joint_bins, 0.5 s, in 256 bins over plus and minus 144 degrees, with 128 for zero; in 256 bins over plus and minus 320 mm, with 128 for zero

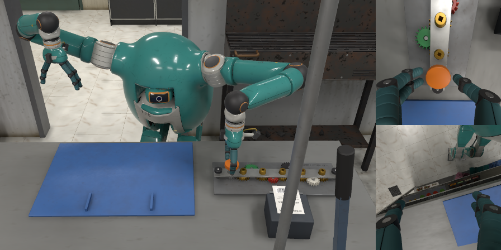R joints 136 111 -70 131 128 -108 -33, 301 -319 211, 0 0 -100, 0 100 0, 126, tips 0 -75 146, 12 74 147, -12 74 147. L joints 92 98 -57 113 -77 91 53, 445 364 74, 0 0 -100, 97 23 0, 57, tips 0 37 145, 12 -37 146, -12 -37 146. Torso joints 390. Base. Camera 1438 471 902, -80 -21 -56, -25 97 0

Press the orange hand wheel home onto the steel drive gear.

128 128 128 128 128 128 128 255 128 128 128 128 128 128 128 128 128 130 128 129 127 129 131 128 121 128 128 128 128 128 128 128 128 128 128 128 128 128
